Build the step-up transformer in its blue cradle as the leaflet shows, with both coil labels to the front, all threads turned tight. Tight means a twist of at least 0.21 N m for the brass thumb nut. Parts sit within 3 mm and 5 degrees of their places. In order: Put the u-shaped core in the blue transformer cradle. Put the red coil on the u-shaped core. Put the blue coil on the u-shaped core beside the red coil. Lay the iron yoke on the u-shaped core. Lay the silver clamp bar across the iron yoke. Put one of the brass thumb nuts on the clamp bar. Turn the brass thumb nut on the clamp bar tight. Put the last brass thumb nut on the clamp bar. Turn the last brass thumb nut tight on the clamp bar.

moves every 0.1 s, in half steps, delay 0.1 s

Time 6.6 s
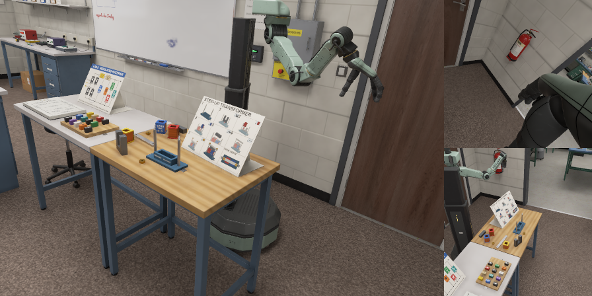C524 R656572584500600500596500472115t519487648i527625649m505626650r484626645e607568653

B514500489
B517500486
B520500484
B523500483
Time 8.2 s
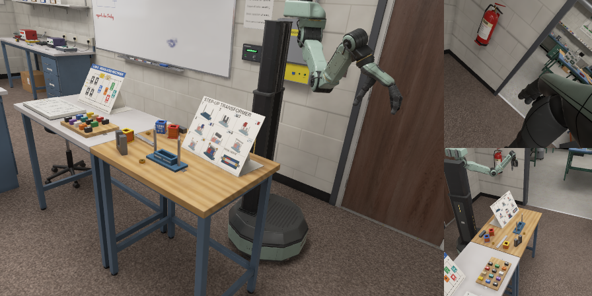C524 R655573544500600500585500447115t519487648i527625649m505626650r484626645e627568623

B552498462
B554498460
B555498459
B557498458
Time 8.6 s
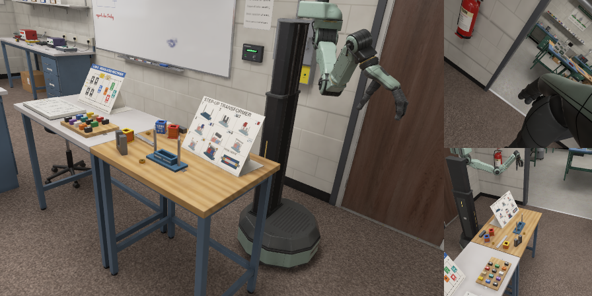C524 R651573526500600500578500437115t519487648i527625649m505626650r484626645e634568608

B559498457
B560497455
B561497453
R498500499 B562497455
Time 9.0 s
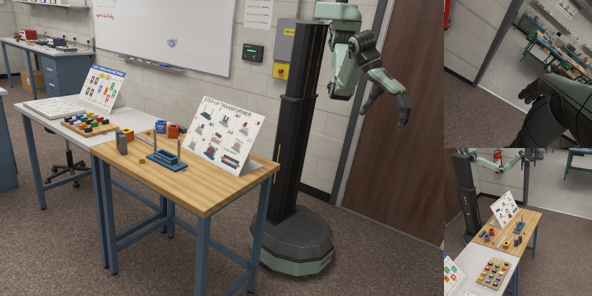C524 R645573507500600500568500427115t519487648i527625649m505626650r484626645e638568591

B563497454
R498500501 B564497453
B565497452
B566497452
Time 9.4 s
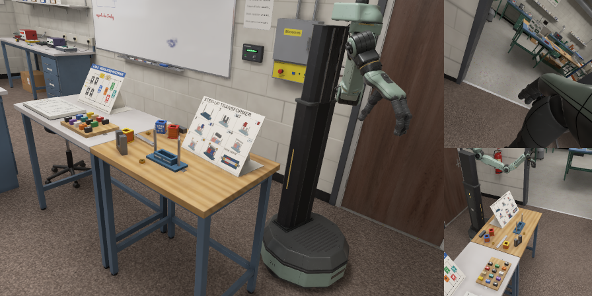C524 R635573488500600500557500418115t519487648i527625649m505626650r484626645e641568572

B566497451
B566497450
B567496450
B567496450
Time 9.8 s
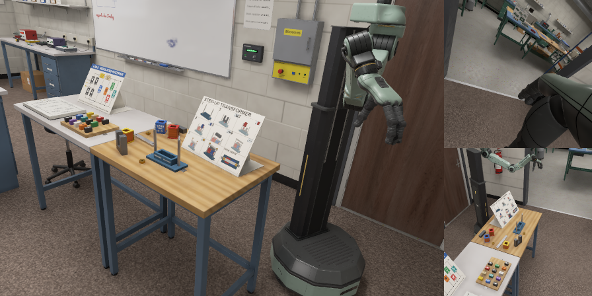C524 R621573470500600500543500410115t519487648i527625649m505626650r484626645e641568552

B567497452
B567497452
B567496450
B566496451
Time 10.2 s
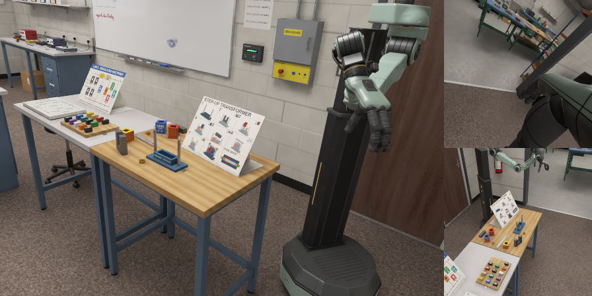C524 R605573453500600500528500404115t519487648i527625649m505626650r484626645e637568531

B566497453
B566497453
B565496451
B564496452
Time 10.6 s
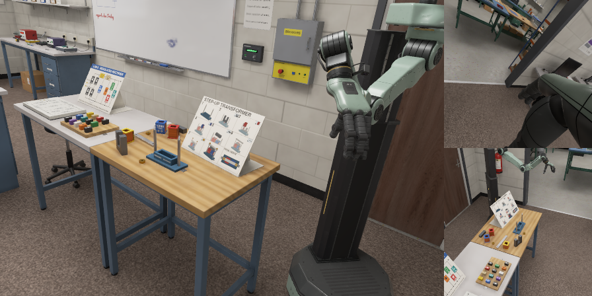C524 R587573440500600500513500401115t519487648i527625649m505626650r484626645e630568512

B563497455
B562497457
B561497456
B560497457
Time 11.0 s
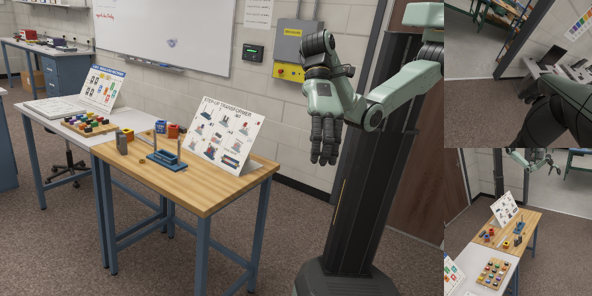C524 R567573430500600500498500400115t519487648i527625649m505626650r484626645e621568495

B558497458
B557497460
B555498462
R500500500 B554498463
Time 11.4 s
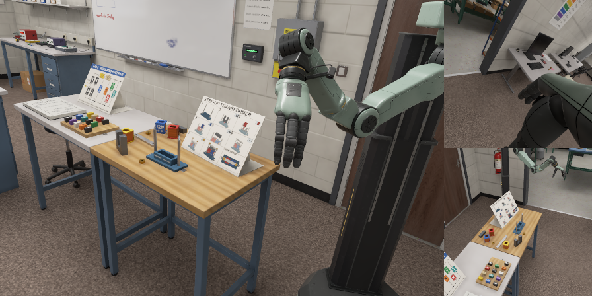C524 R547573424500600500484500401115t519487648i527625649m505626650r484626645e610568480

B552498463
B550498465
B548498467
B546499468
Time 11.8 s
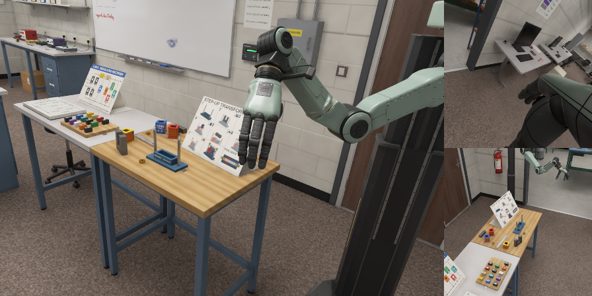C524 R530573420500600500472500404115t519487648i527625649m505626650r484626645e599568469

B544499470
B542499471
B540499472
B538499474
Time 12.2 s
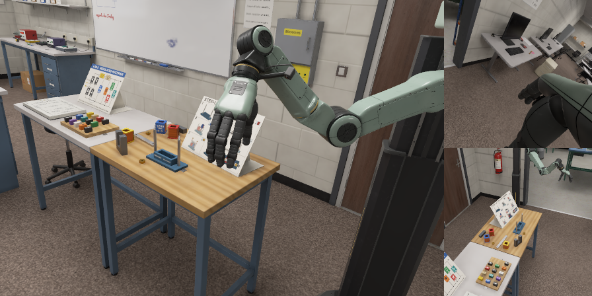C524 R514573419500600500462500408115t519487648i527625649m505626650r484626645e588568460

B535499475
B533499477
R502498501 B530500479
B528500482
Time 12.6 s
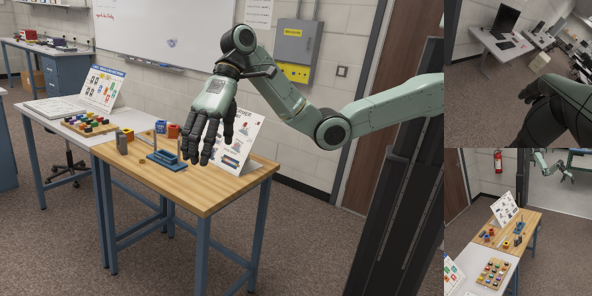C524 R502573419500600500454500411115t519487648i527625649m505626650r484626645e579568453

R502500499 B525500482
R501500498 B522500483
B520500485
B518500486
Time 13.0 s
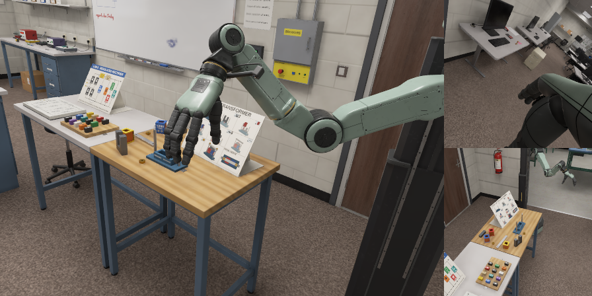C524 R493573419500600500449500414115t519487648i527625649m505626650r484626645e572568449

B514500488
B511500490
B509500492
B506500494
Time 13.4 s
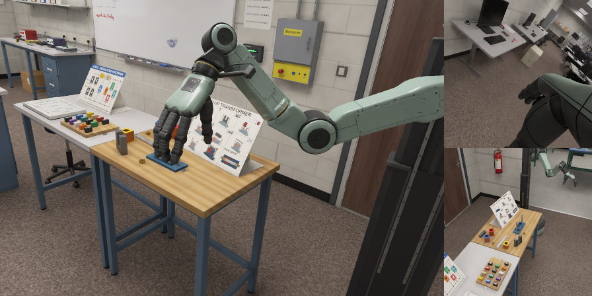C524 R488573419500600500446500416115t519487648i527625649m505626650r484626645e568568447

B503500496
B502500497
B503500497
B505500496
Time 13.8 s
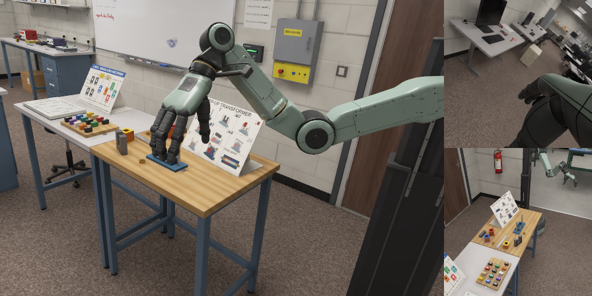C524 R487573420500600500445500416115t519487648i527625649m505626650r484626645e567568446

B508500494
B511500492
B514500490
B517500488
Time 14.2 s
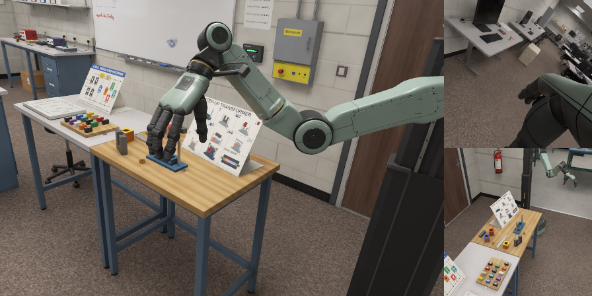C524 R484573420500600500444500417115t519487648i527625649m505626650r484626645e565568445

R500500500 B519500486
B522500484
B525500481
B528499479
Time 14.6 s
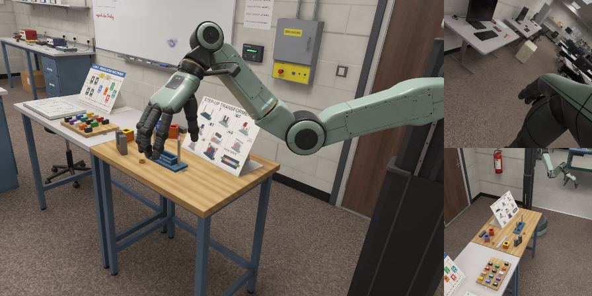C524 R478573422500600500440500420115t519487648i527625649m505626650r484626645e559568443

R498500501 B531499477
B533499478
B535499476
B538499472
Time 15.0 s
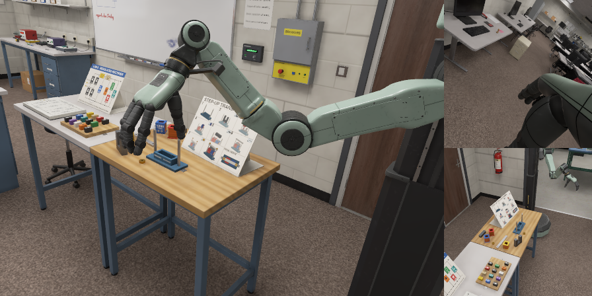C524 R468573425500600500435500424115t519487648i527625649m505626650r484626645e550568440

B540499470
B542499468
B545499466
B547498465
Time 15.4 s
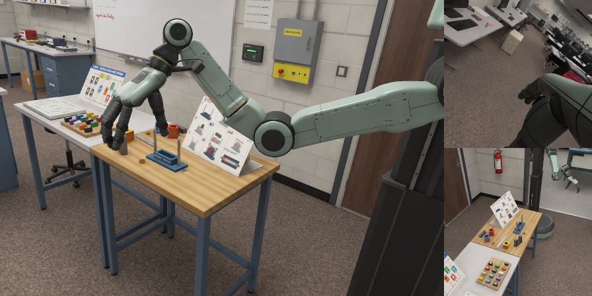C524 R455573429500600500428500431115t519487648i527625649m505626650r484626645e539568437

B549498463
B551498463
B553498462
B554498460
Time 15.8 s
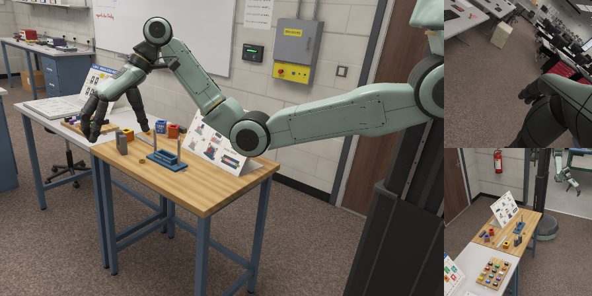C524 R440573436500600500420500440115t519487648i527625649m505626650r484626645e524568434

B555498459
R501500502 B558498457
B559497456
B560497454
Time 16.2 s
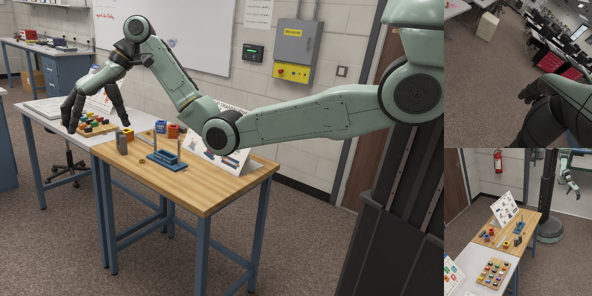C524 R424572446500600500413500450115t519487648i527625649m505626650r484626645e506568433

B561497456
B563497455
B564497453
B564497453
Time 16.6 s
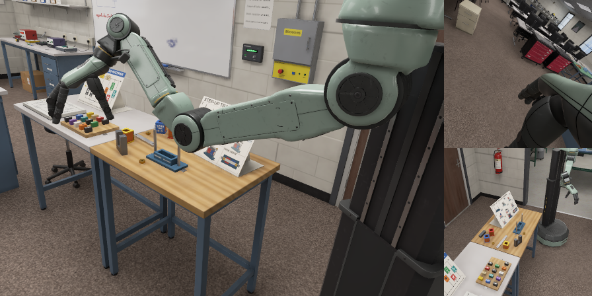C524 R408573461500600500407500464115t519487648i527625649m505626650r484626645e488568435

B565497452
B565497452
B566497451
B567497451
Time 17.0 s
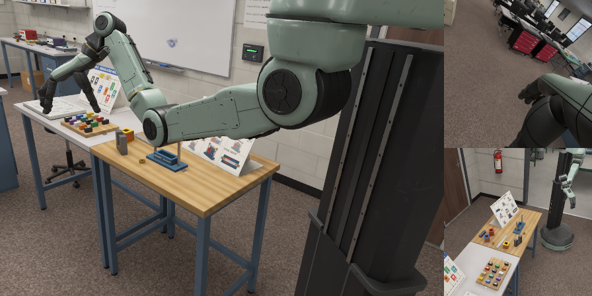C524 R393573477500600500402500478115t519487648i527625649m505626650r484626645e468568440

B567496450
B566496450
B567496452
B567497453
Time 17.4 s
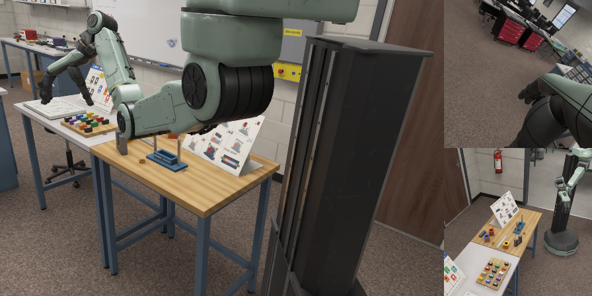C524 R381573497500600500400500494115t519487648i527625649m505626650r484626645e449568449

B567497452
B566497451
B565497452
B565497453
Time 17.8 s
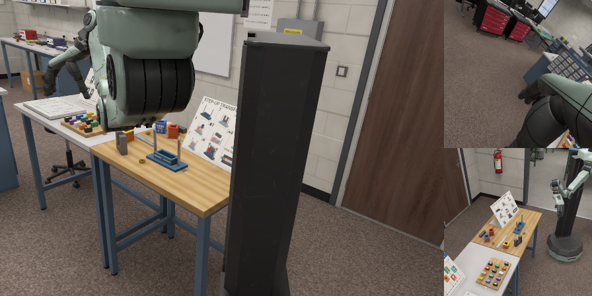C524 R371573518500600500400500510115t519487648i527625649m505626650r484626645e432568459

B564497453
B563497454
B562497455
B561497456
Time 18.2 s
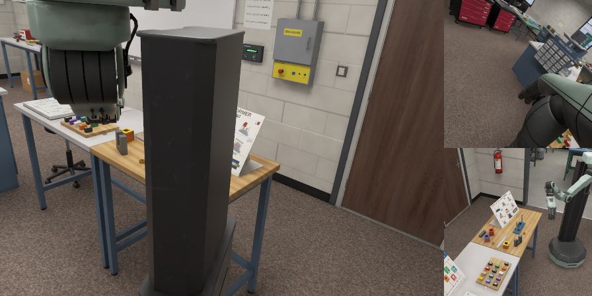C524 R366573540500600500403500525115t519487648i527625649m505626650r484626645e417568472

B560497457
B558497459
B557497460
B555498462
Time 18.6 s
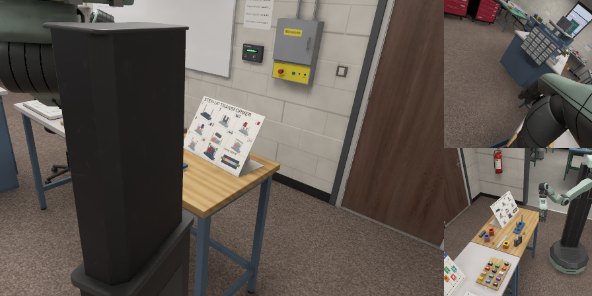C524 R364573560500600500408500538115t519487648i527625649m505626650r484626645e405568487

B554498464
B552498464
B550498465
B548498467
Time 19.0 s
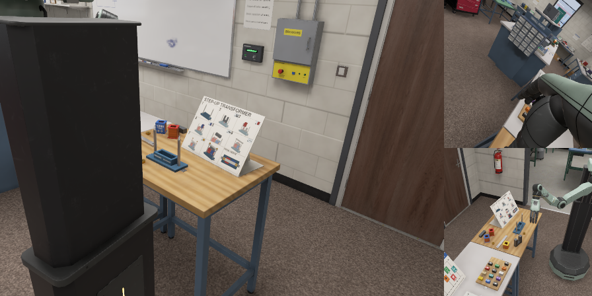C524 R365573579500600500413500550115t519487648i527625649m505626650r484626645e396568501

B546499469
B544499470
B541499470
B539499472
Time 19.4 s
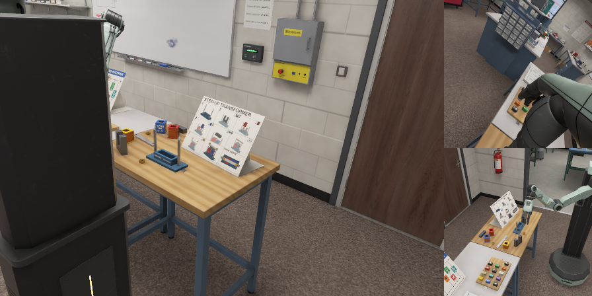C524 R367573595500600500419500559115t519487648i527625649m505626650r484626645e389568514

B537499475
R499500498 B535499476
B532499478
B529500480
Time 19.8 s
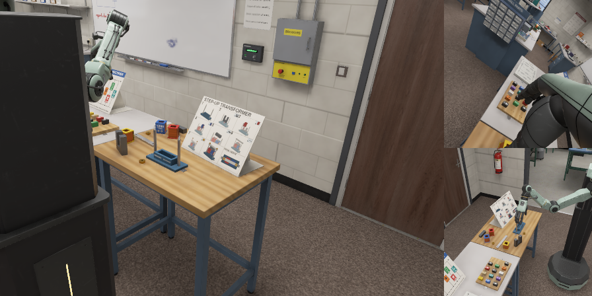C524 R370573607500600500425500566115t519487648i527625649m505626650r484626645e385568525

B527500483
R499498498 B524500483
B521500484
B519500486
